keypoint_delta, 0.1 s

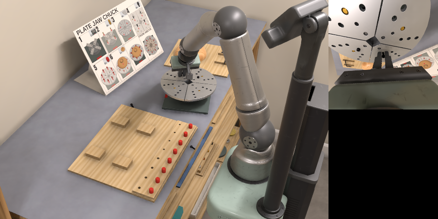R 76 1099 1531, -10 89 45, -98 0 -20, 9. Base. Camera 1205, 0 65 76, 100 0 0

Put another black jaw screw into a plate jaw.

R500503501491502496508502500
